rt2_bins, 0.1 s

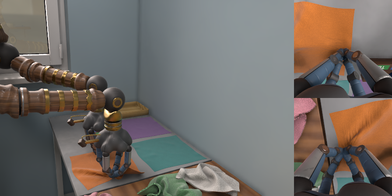R 395 -342 801, 0 0 -100, 85 53 0, 1, tips 0 -11 175, 9 -1 174, 1 10 175, -10 -2 174. L 437 -162 803, 0 0 -100, -53 85 0, 0, tips 0 11 183, 8 1 183, 0 -8 183, -8 1 183. Base. Camera -47 -1023 1341, 63 72 -30, 76 -65 3

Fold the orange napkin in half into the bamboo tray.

0 129 128 132 128 128 128 255 128 128 128 128 128 128 128 128 128 128 128 128 128 128 131 128 128 128 255 128 128 128 128 128 128 128 128 128 128 128 128 128 128 128
